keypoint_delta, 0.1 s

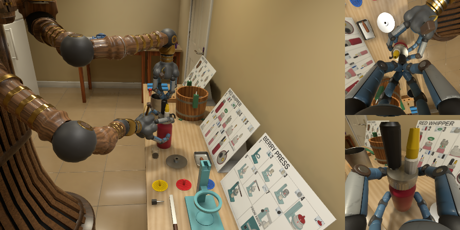R -7 655 1099, 65 32 68, 35 67 -65, 96, tips 0 -59 178, 58 1 178, 4 57 178, -56 -6 177. L -8 502 1124, 0 100 0, -80 0 -59, 6, tips 0 14 176, 13 0 175, 0 -12 175, -13 0 175. Base. Camera 783, 3 47 88, 100 -6 0

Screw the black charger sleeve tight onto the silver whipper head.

R500502499505508491495488512t502520494i471481489m478473491r525523491 L500500500510501499488501503t500497498i495500497m500506497r506500497 B500500500
